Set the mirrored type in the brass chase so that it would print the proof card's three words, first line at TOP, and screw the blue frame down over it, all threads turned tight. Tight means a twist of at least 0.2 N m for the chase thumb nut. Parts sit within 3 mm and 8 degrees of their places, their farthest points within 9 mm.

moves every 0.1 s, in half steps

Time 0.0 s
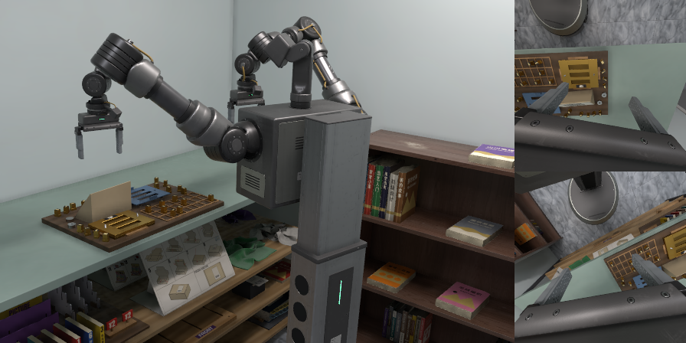C517 R495606715500600500421500439110e543528756 L386617651500600500421500438110e415538596

hold
R500496500 L500496500
R500484500e500484500 L500484500e500484500
R500468500e500468500 L500468500e500468500
R502454501e500454500 L502452501e500454500
R502444499e503448497 L502444501e504448501
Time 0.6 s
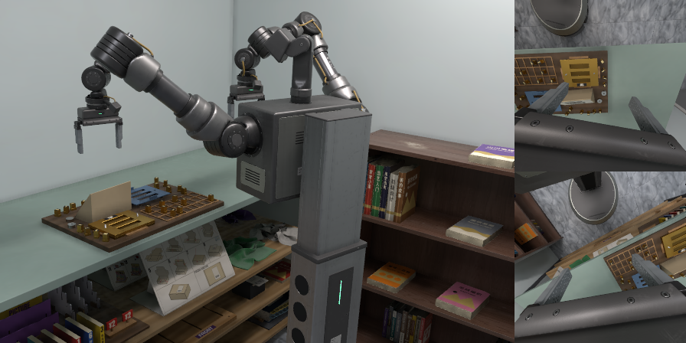C517 R495600715500600500421500439110e544523756 L386612651500600500421500438110e415533596

R502442501e503448497 L502442501e504448501
R500450500e501452498 L500450500e502452501
R500454500e500454500 L500452500e500454500
R500456500e500454500 L500456500e500454500
R500454500e500454500 L500454500e500454500
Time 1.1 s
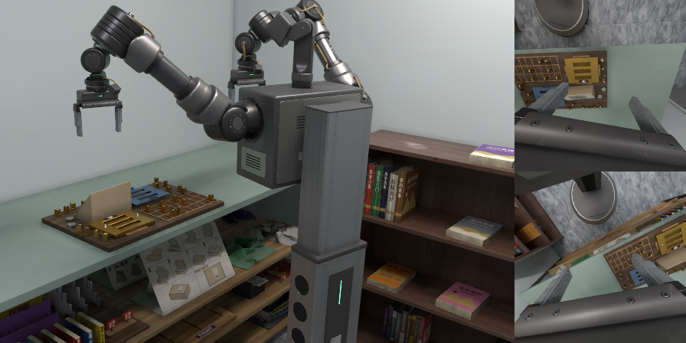C517 R495588715500600500421500439110e544511755 L386599651500600500421500438110e416521597

R502454501e500454500 L500454500e500454500
R502454501e500454500 L502454501e500454500
R500458500e498456501 L502460501e498456499
R500468500e493462504 L500468500e494462498
R500484500e494478505
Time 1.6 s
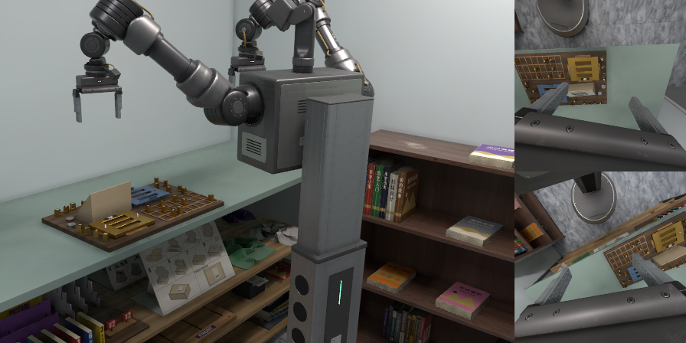C517 R495577715500600500421500439110e544500756 L386589651500600500421500438110e416510597

hold
L500500500
hold
hold
hold
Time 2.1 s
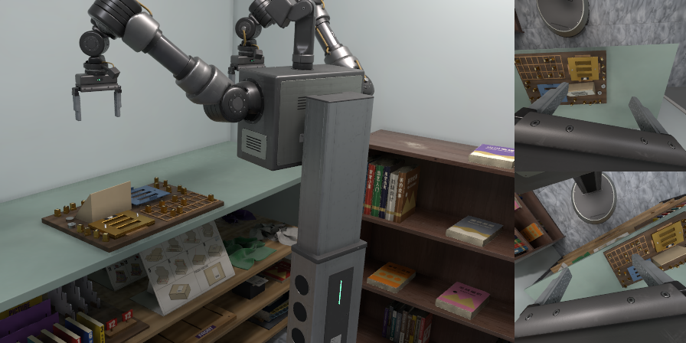C517 R495577715500600500421500439110e543499756 L386588651500600500421500438110e415509596

B500500501
B500500505
B501500513
B501500521
L501500498 B501500529
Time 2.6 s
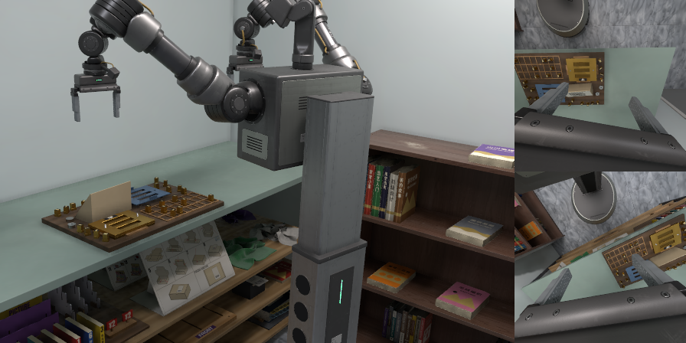C517 R493577714500600500423500436110e540499756 L386588646500600500423500436110e417509592

L501500496 B502500536
R499498496 B502500543
B502500549
L501500498 B503500555
B504500561
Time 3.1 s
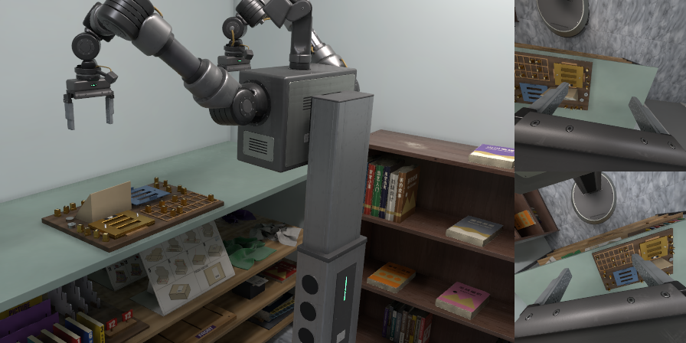C517 R482577705500600500435500424110e522499754 L389588621500600500435500424110e428509573

R500500500 B503500566
B503500571
L501498496 B504500575
B504500578
B504500581
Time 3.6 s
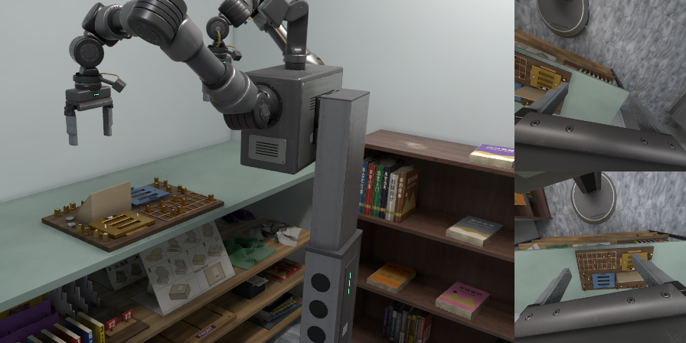C517 R470577688500600500457500410110e495499746 L401588582500600500457500410110e452509546

B504500583
B504500585
L502500501 B504500586
B505500586
B505500586
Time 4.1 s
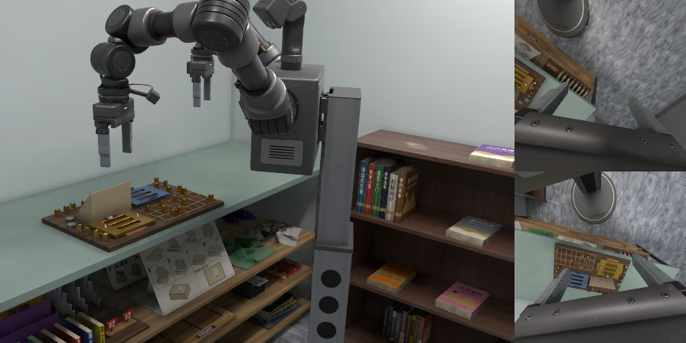C517 R461577665500600500487500401110e467499728 L429588543500600500487500401110e488509524

B504500585
B504500581
B504500579
B504500576
B504500572
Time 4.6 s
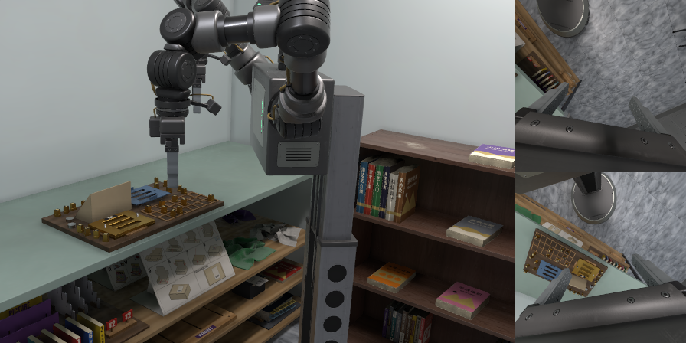C517 R460577641500600500517500401110e447499703 L465588515500600500517500401110e527509515

B504500567
B503500562
L498498501 B503500557
B503500550
B502500543
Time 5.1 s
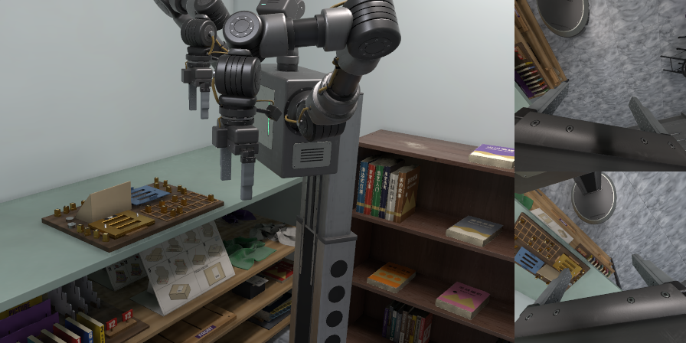C517 R463577623500600500538500408110e437499681 L496588502500600500538500408110e557509516

B501500536
L497500503 B501500529
B502500522
B501500514
R497500503
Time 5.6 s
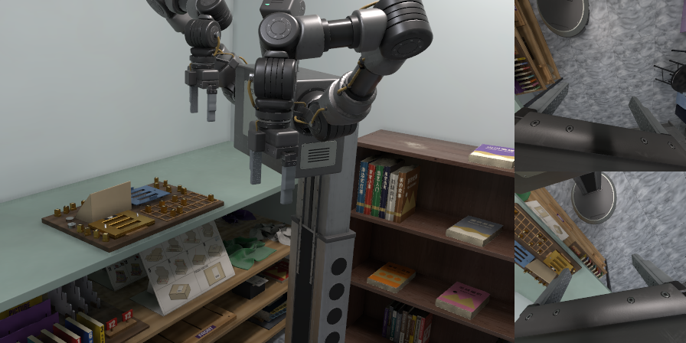C517 R467577616500600500547500412110e434499671 L511588498500600500548500412110e570509518

hold
hold
hold
hold
hold
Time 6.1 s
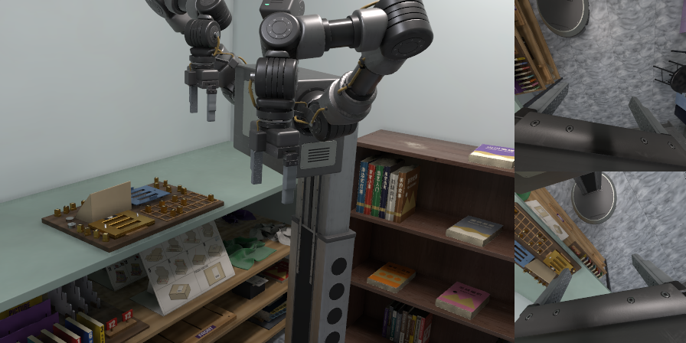C517 R466577616500600500547500412110e434499671 L511588499500600500548500412110e570509518

R485518514500502500460
R469538534500506500460
R447562557500518500460
R432578572500534500460
R425588582500548500460
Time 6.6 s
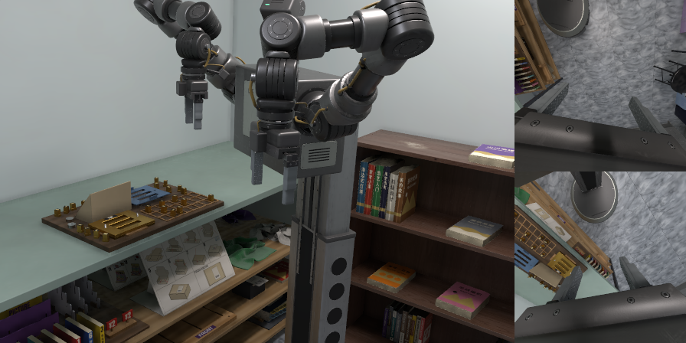C517 R460585623500600500540500409068e423506677 L511588498500600500548500412110e570509518

R425592584500556500463
R425592582500560500500e432566572
R425592582500562500500e448554576
R426590580500562500500e459546580
R427590582500562500500e459560582
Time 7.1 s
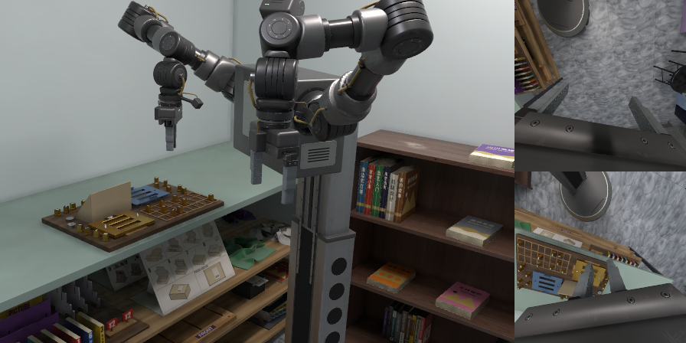C517 R439610645500600500488500401024e408520695 L511588498500600500548500412110e570509518

R427590584500562500500e462570585
R427590589502562501500e464580592
R432588592501562502500
R439586599501562502500
R445582605499562502500
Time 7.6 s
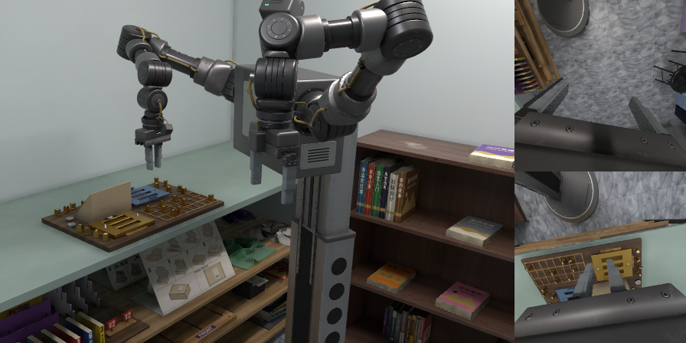C517 R422632667500600500440500420024e400540718 L511588498500600500548500412110e570509518

R451578608500562500500
R461572616500562500500e526566627
R472566621499562502500
R486558629501562502500
R499548634501562502500
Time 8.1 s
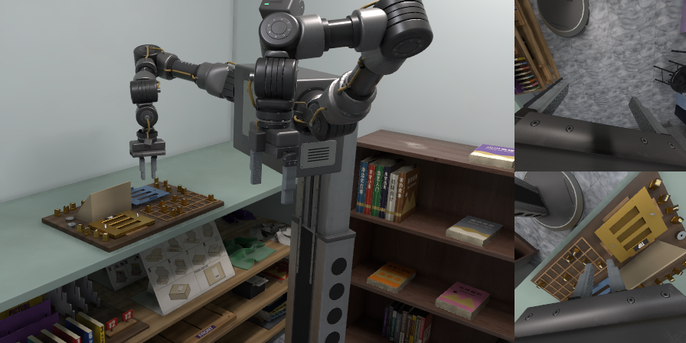C517 R414649695500600500408500462024e407557751 L511588499500600500548500412110e570509518

R517534637500562500500
R530524636500562500500
R544514637500562500500
R554510633502562501500
R557514630500562500500e662550599
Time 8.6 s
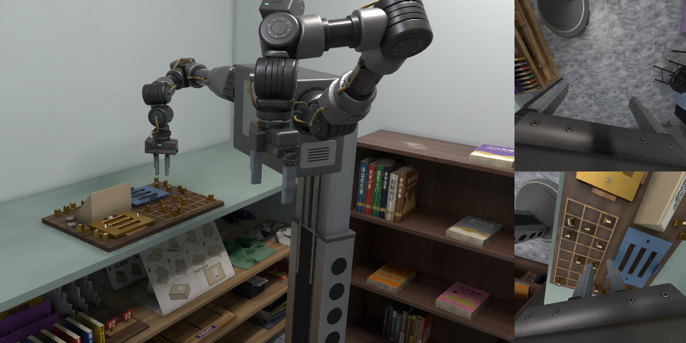C517 R420655725500600499400500508024e438570784 L511588499500600500548500412110e570509518

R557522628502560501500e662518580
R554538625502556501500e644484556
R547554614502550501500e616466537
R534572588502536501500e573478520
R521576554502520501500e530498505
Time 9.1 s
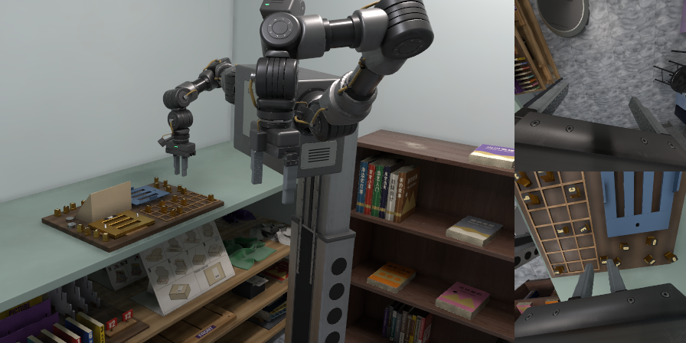C517 R433666756500600500416500555024e469569797 L511588499500600500548500412110e570509518

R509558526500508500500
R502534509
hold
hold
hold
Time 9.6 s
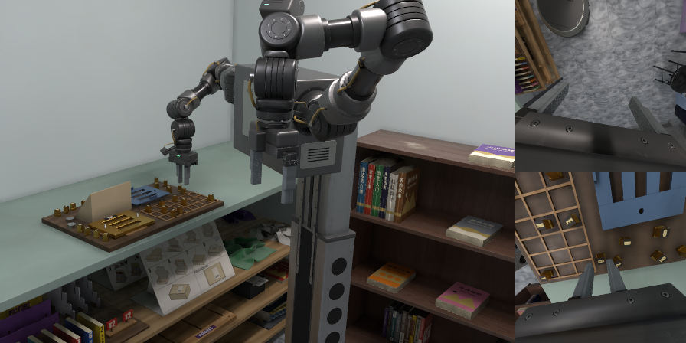C517 R435674760500600500418500557024e469571797 L511588499500600500548500412110e570509518

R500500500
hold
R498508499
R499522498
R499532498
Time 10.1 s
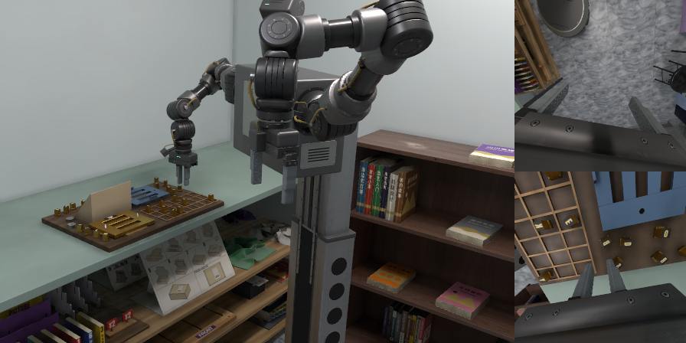C517 R434676760500600500418500558024e468571796 L511588499500600500548500412110e570509518

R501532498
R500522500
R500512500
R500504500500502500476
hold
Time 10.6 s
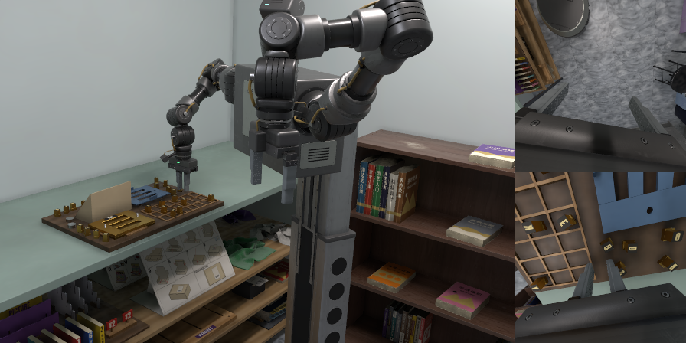C517 R434681759500600500418500558023e465572796 L511588499500600500548500412110e570509518

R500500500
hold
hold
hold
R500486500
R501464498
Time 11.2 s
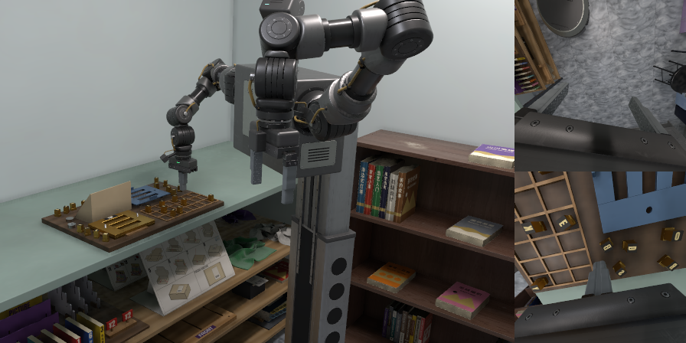C517 R434680759500600500419500558000e465571796 L511588499500600500548500412110e570509518

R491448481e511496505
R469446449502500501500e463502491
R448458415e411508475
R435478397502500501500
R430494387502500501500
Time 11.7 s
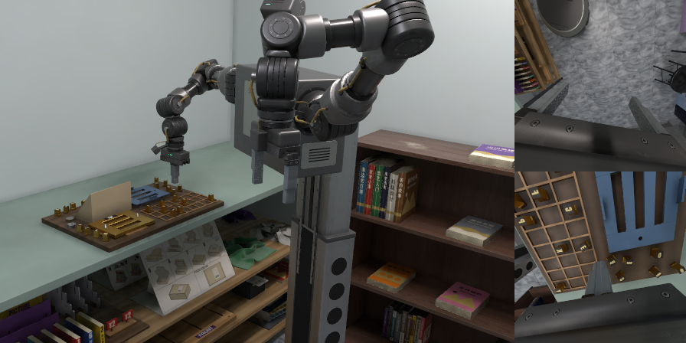C517 R428670749499600500419499558000e453572792 L512588499500600500548500412110e570509518

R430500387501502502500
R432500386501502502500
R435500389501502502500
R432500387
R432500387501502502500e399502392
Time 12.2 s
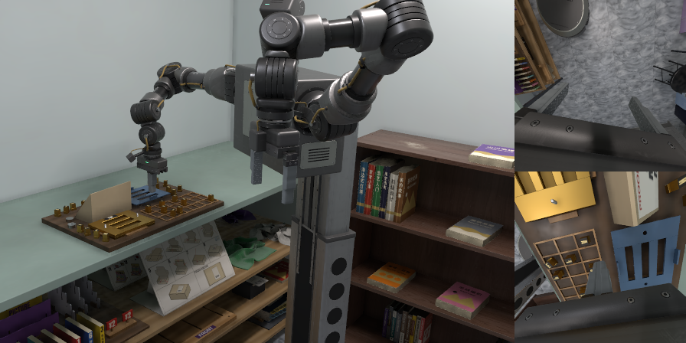C517 R410670718498600502420497559000e421574770 L511588499500600500548500412110e570509518

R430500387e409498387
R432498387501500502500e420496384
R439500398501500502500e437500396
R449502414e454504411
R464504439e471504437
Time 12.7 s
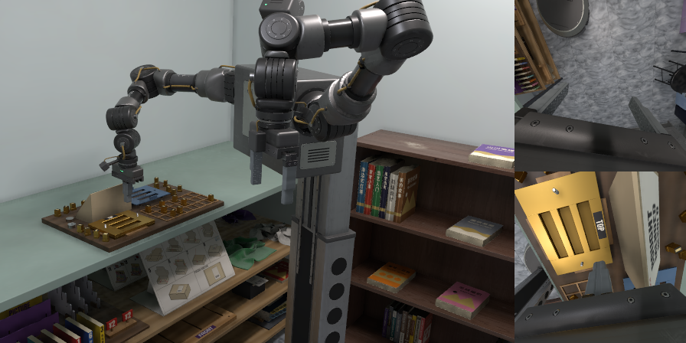C517 R394670693497600504420495560000e403574744 L511588498500600500548500412110e570509518

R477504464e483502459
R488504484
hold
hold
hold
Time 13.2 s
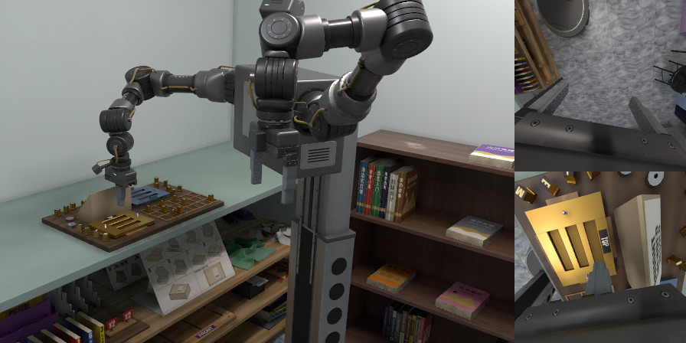C517 R391671688496600503420495560000e401574738 L511588499500600500548500412110e570509518

hold
R511490518500500500525
R521482540500498500500
R537482572498492499500
R550490597498486499500
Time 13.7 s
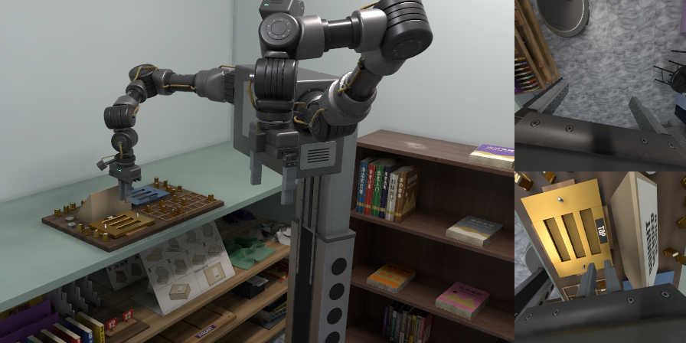C517 R393669692496600503419495559016e404573746 L511588498500600500548500412110e570509518

R558496613499484498500
R561498617499482498500
R561500617499482498500
R561500617499482498500
R562500619499482498500
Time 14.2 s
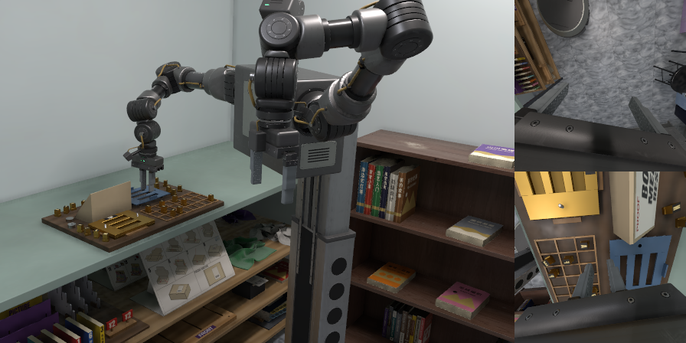C517 R407668719497600501412497547025e425573774 L511588499500600500548500412110e570509518

R562500619499482496500
R562502619499482496500
R558506613501482498500e630498566
R550520597501486498500
R539532572501490498500
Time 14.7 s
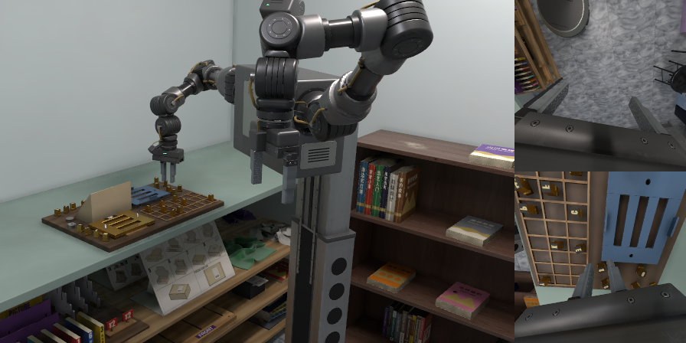C517 R423670750499600500405499532025e455572793 L511588499500600500548500412110e570509518

R522532544
R509524519
hold
hold
hold
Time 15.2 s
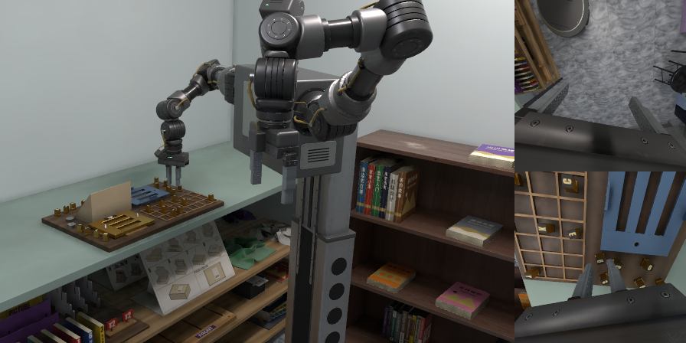C517 R426675756500600500405500530025e459572794 L511588499500600500548500412110e570509518

hold
hold
R499514498
R499528498
R498534499
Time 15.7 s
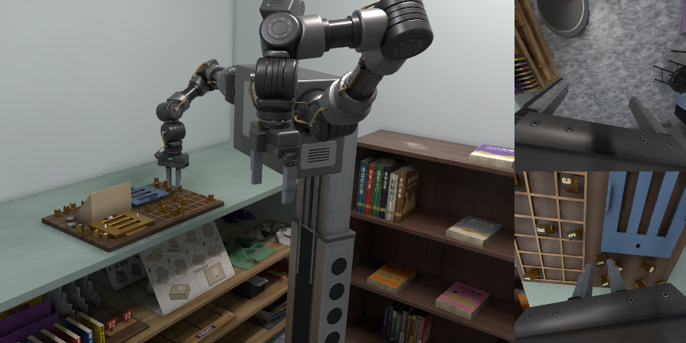C517 R426676755500600500405500530025e457572793 L511588499500600500548500412110e570509518

R499528502
R500518500
R500508500499500502475
hold
hold
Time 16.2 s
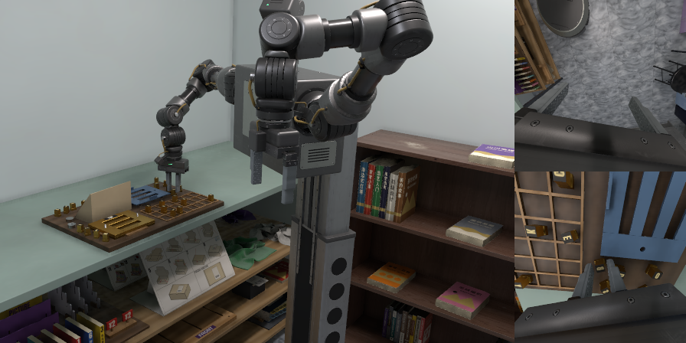C517 R426681755500600500405500530025e455572793 L511588499500600500548500412110e570509518

hold
hold
hold
R500496500
R500476500
R498452493
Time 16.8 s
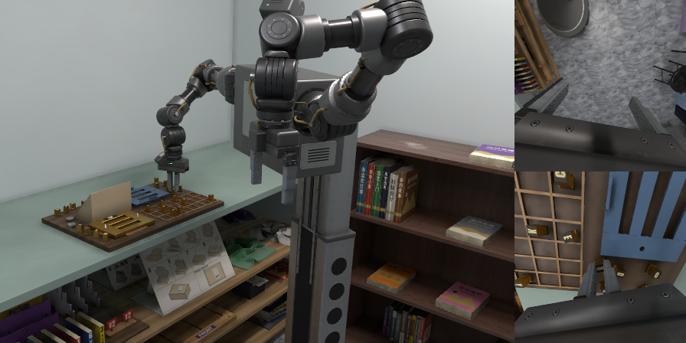C517 R425680755500600500405500530013e456572793 L511588499500600500548500412110e570509518

R482444461500506500500
R462450424500510500500
R444470393502514501500
R436488380502516501500
R434498378501518502500
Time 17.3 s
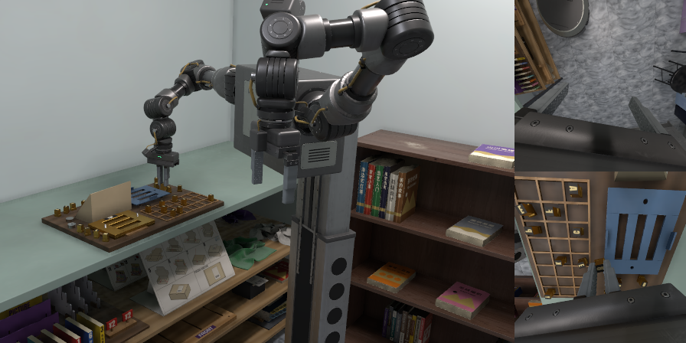C517 R418670740499600501407499537013e440572785 L512588499500600500548500412110e570509518

R437500377501520502500
R440498380501520504500
R440498380501520504500e394504389
R438500379501520504500e404502381
R438500381501520502500e415500378
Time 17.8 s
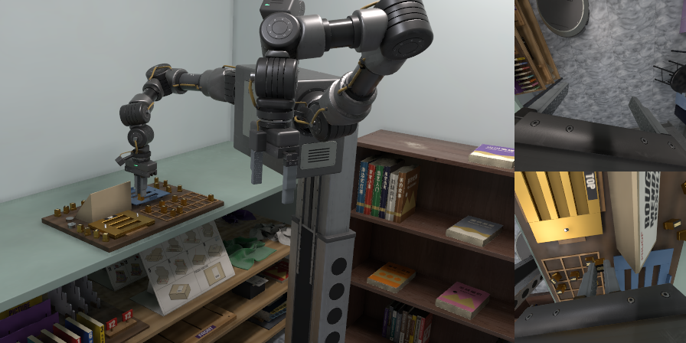C517 R401670708497600502415496553013e412574759 L511588499500600500548500412110e570509518

R446502394501516502500
R456502411499510502500
R471504443
R484504470
R495502490
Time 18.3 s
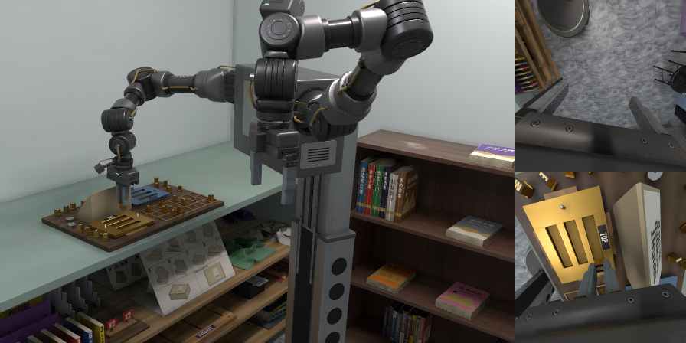C517 R392671689496600503420495560013e402575741 L511588498500600500548500412110e570509518

R499500498
R500500500500502500500
hold
hold
hold
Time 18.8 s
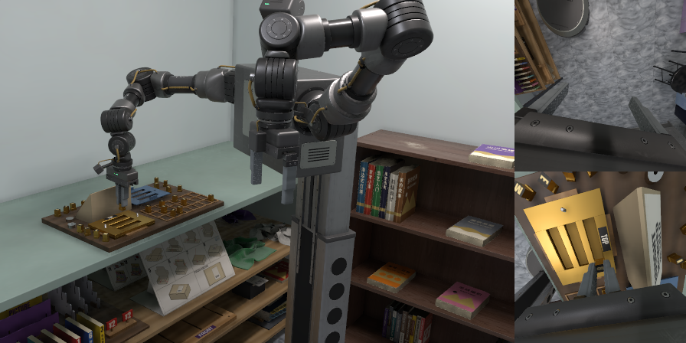C517 R392671689496600503420495560013e402575740 L511588498500600500548500412110e570509518

R502512499
R503524497
R505532497
R502530501
R501524502
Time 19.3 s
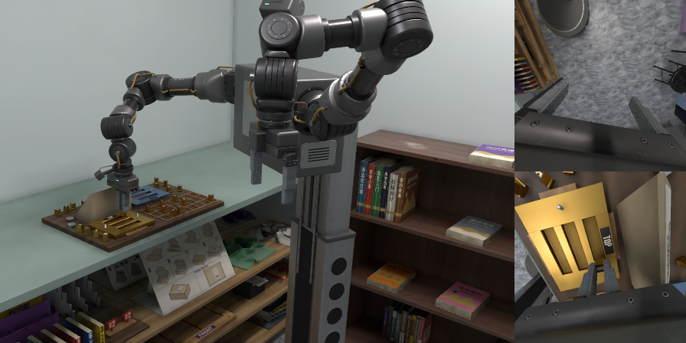C517 R392677688496600503420495560013e401579739 L511588498500600500548500412110e570509518

R503516505
R503510505
R501508504
hold
hold
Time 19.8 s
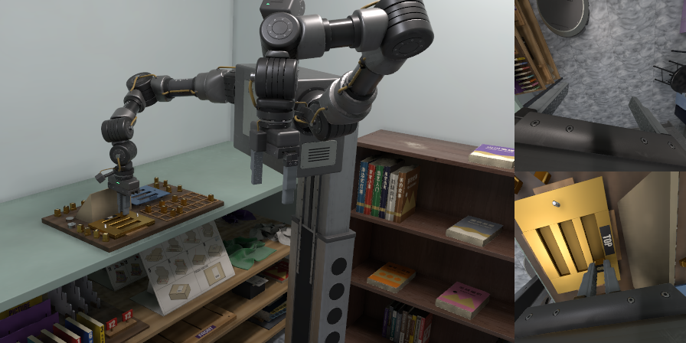C517 R392679689496600503420495560013e402580739 L511588498500600500548500412110e570509518

hold
R500500500
hold
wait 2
R500500500500500500511
hold
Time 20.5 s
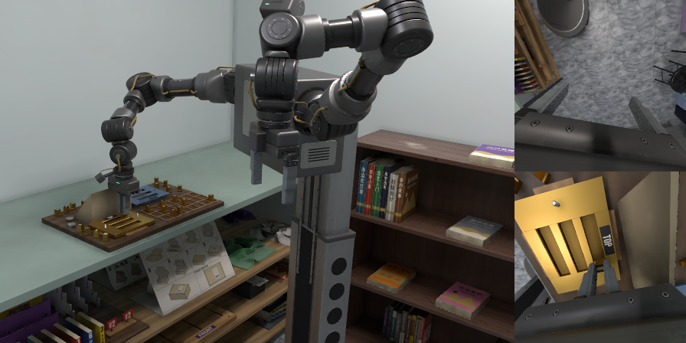C517 R392679689496600503420495560019e402580739 L511588498500600500548500412110e570509518

hold
hold
hold
R499482502
R503458505500502500500
R518452537500516500500
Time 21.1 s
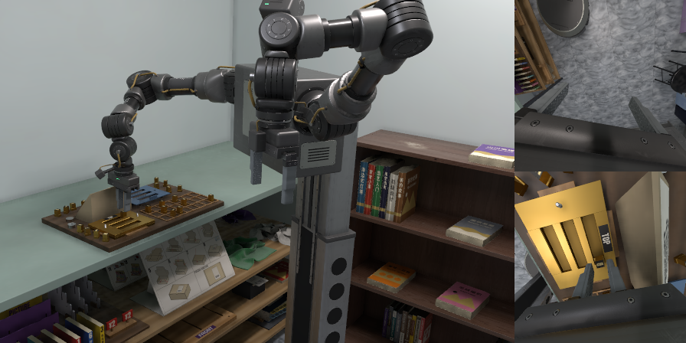C517 R393674689496600503421495561024e402578740 L511588498500600500548500412110e570509518

R538462576500536500500
R553480610499558498500
R555492623499574498500
R551500630499582498500
R539500629498584499500
